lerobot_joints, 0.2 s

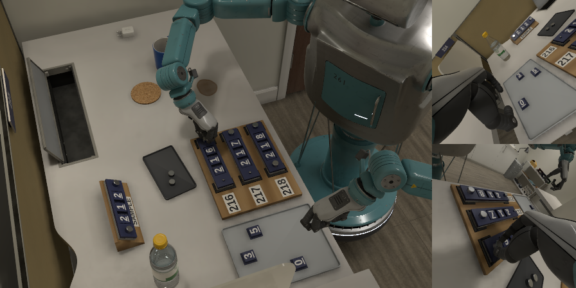R joints 98 60 -91 93 120 -65 -67, 524 -257 51, 0 0 -100, 0 100 0, 6, tips 16 31 124, 16 60 125, 6 44 64. L joints 95 49 -67 105 72 -72 24, 600 188 158, 0 0 -100, -87 49 0, 22, tips 16 -21 107, 16 -73 108, 7 -44 74. Torso joints 153. Base. Camera 1214 386 1228, -46 -40 -79, -66 75 0
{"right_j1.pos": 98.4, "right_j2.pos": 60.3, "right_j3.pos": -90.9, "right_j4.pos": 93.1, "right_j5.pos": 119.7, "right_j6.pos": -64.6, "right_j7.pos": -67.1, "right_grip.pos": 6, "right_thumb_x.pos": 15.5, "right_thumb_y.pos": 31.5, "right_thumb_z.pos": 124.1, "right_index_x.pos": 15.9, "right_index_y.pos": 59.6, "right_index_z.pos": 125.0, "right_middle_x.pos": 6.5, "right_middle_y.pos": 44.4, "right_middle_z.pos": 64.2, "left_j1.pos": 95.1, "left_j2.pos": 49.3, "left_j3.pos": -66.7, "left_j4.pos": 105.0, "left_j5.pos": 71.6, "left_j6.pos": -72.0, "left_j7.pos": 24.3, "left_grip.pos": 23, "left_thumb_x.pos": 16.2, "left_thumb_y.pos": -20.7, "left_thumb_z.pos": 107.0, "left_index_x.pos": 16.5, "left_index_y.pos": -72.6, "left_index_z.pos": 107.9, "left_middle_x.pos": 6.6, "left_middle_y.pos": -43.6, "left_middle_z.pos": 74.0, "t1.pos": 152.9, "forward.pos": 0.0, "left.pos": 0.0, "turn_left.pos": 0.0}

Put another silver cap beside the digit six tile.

{"right_j1.pos": 97.9, "right_j2.pos": 60.3, "right_j3.pos": -91.0, "right_j4.pos": 93.0, "right_j5.pos": 119.5, "right_j6.pos": -64.1, "right_j7.pos": -67.3, "right_grip.pos": 0, "right_thumb_x.pos": 15.7, "right_thumb_y.pos": 37.0, "right_thumb_z.pos": 122.9, "right_index_x.pos": 16.7, "right_index_y.pos": 53.8, "right_index_z.pos": 123.4, "right_middle_x.pos": 6.4, "right_middle_y.pos": 44.4, "right_middle_z.pos": 64.4, "left_j1.pos": 95.1, "left_j2.pos": 49.3, "left_j3.pos": -66.7, "left_j4.pos": 105.0, "left_j5.pos": 71.6, "left_j6.pos": -72.0, "left_j7.pos": 24.3, "left_grip.pos": 23, "left_thumb_x.pos": 16.3, "left_thumb_y.pos": -20.8, "left_thumb_z.pos": 107.0, "left_index_x.pos": 16.2, "left_index_y.pos": -71.7, "left_index_z.pos": 107.8, "left_middle_x.pos": 6.6, "left_middle_y.pos": -43.6, "left_middle_z.pos": 73.3, "t1.pos": 152.9, "forward.pos": -0.1, "left.pos": 0.2, "turn_left.pos": 0.0}
